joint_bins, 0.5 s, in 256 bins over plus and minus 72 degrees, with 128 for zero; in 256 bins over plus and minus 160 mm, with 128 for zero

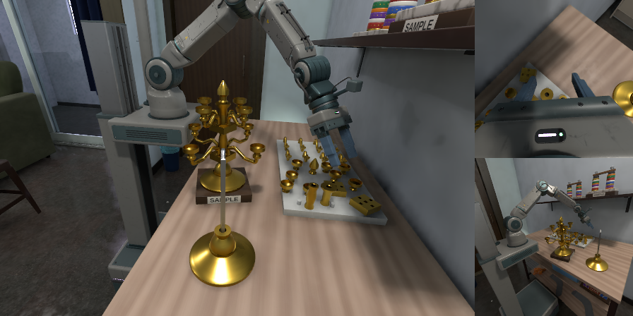R joints 4 46 -36 92 46 17 -19, 646 -356 198, 41 -42 -81, -70 -71 1, 72. Torso joints 576. Base. Camera 439 -885 439, -9 89 -45, 99 12 3

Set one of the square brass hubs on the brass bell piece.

108 169 101 97 133 147 182 167 128 128 128 128
